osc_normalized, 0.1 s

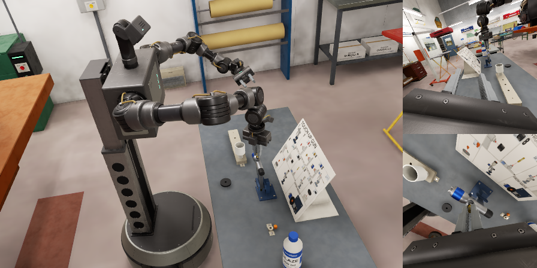R 563 -223 931, 0 0 -100, 83 -56 0, 7. L 570 308 968, 27 -96 1, -85 -24 -47, 41. Base. Camera 482 -1408 1967, -10 79 -61, 99 3 -12

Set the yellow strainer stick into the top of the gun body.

[0.000, 0.000, -0.004, 0.000, 0.000, 0.000, 1.00, 0.000, 0.000, 0.000, 0.000, 0.000, 0.000, 0.26, 0.000, 0.000, 0.000]
